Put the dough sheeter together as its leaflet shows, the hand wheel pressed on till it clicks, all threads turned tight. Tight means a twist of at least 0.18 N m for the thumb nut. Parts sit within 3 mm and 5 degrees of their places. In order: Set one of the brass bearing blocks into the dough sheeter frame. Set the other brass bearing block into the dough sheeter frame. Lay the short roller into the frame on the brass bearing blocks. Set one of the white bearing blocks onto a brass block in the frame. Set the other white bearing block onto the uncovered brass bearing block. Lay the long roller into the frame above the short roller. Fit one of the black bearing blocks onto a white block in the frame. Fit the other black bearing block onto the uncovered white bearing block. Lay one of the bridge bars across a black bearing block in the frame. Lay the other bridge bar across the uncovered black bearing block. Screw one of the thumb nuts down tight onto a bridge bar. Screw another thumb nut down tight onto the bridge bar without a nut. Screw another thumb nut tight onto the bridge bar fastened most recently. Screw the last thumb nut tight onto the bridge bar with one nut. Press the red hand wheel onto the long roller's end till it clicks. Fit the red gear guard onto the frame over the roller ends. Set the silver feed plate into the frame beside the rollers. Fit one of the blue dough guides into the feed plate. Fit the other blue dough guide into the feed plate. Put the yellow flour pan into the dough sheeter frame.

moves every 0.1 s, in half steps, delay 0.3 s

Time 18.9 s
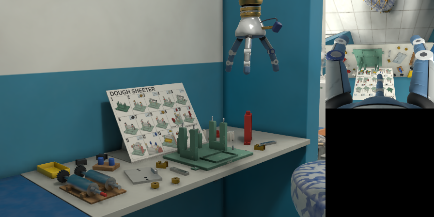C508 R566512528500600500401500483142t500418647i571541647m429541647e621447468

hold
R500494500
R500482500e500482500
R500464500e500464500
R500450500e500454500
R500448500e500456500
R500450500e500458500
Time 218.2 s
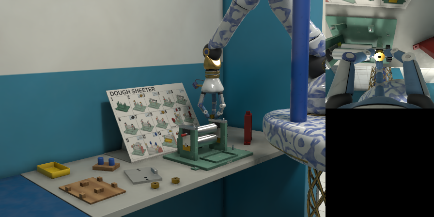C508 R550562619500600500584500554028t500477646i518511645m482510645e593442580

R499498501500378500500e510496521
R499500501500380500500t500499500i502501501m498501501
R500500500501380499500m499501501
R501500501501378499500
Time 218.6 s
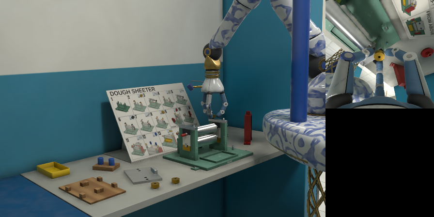C508 R550562619500600500523500597032t500475646i521512646m479512646e596441586

R500498500500378500500
R499498501500378500500
R499500501500378500500
R499500499500378500500
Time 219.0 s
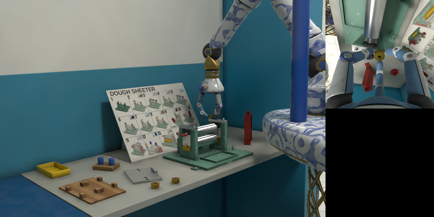C508 R550562619500600501440500580035t500475646i522513647m478513647e598440591

R499500499500378500500
R500500500501378499500
R500500500501378499500
R500500497500380500500
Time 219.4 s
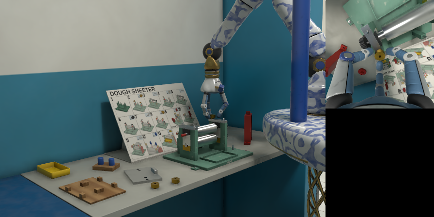C508 R549562619500600500400500505035t500475646i522513647m478513647e601440597

R501498499500378500500
R501498499501378499500e510502518
R501500499501378499500
R500500497500378500500
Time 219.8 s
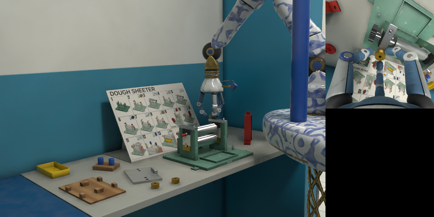C508 R549562619500600500432500427035t500475646i522513647m478513647e604441602

R501500499500378500500
R501500499500378500500
R501500499501378501500
R500500500501386501500
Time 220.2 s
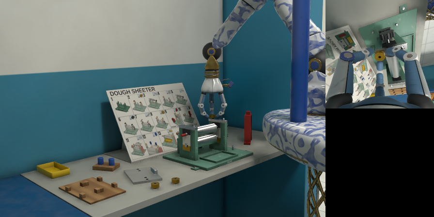C508 R549562619500600500512500401035t500475646i522513647m478513647e606442607

R501500501500426500500
hold
R501500499500496500500
hold
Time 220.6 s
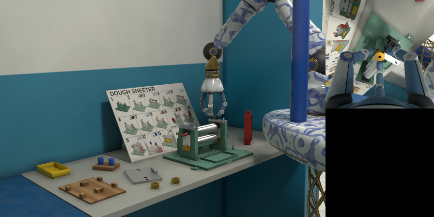C508 R550562619499600500581501442035t500475646i522513647m478513647e609443613

Rt500502500i497498500m502498500
R500500500500504500500t500504500i496497500m504497500
Rt500504500i495497500m504497500
R500498500500506500500t500504500i496498500m505498500
